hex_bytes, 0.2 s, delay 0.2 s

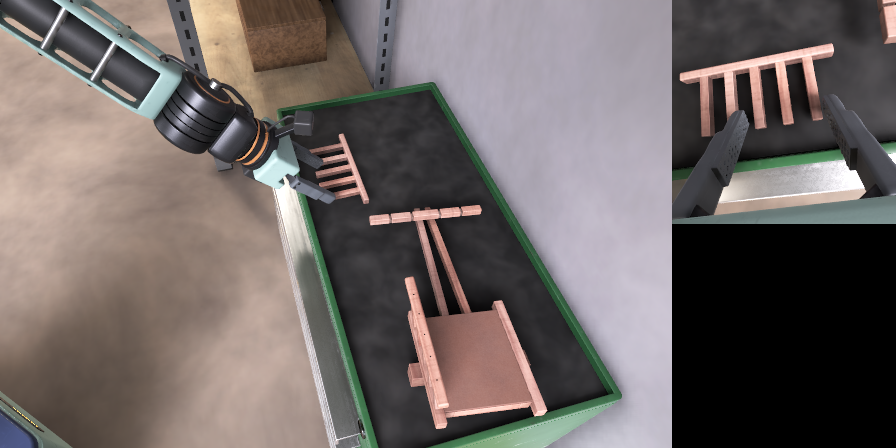R -23 567 499, 65 74 18, 26 0 -96, 64. Camera 584, 0 81 59, 100 1 0

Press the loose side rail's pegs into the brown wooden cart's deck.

8407D08167E86A27F6335
